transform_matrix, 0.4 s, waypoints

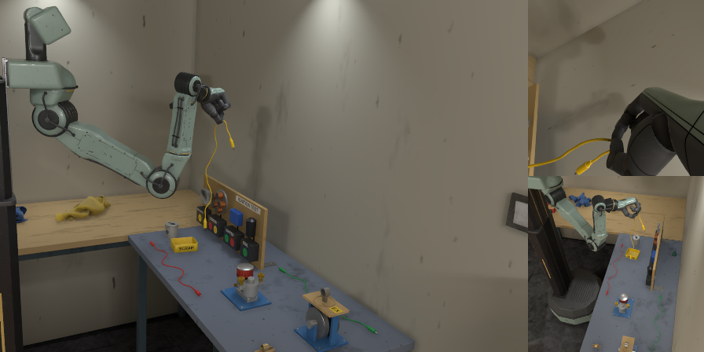R 644 -89 569, 60 5 -80, 51 75 43, 0, tips 22 49 130, 26 64 132, 8 54 76, -13 52 67. Base. Camera -166 -1768 830, 50 83 -24, 86 -50 7
matrix: -0.615 0.509 0.601 0.644 0.665 0.746 0.049 -0.089 -0.424 0.430 -0.797 0.569; gripper: 0.000; thumb: 0.022 0.049 0.130; index: 0.026 0.064 0.132; middle: 0.008 0.054 0.076; ring: -0.013 0.052 0.067
base: 0.000 0.000 0.000

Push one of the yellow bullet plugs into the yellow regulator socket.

matrix: -0.617 0.510 0.600 0.646 0.665 0.745 0.051 -0.093 -0.421 0.431 -0.799 0.568; thumb: 0.024 0.061 0.123; index: 0.027 0.052 0.124; middle: 0.008 0.053 0.076
base: -0.013 0.000 0.032
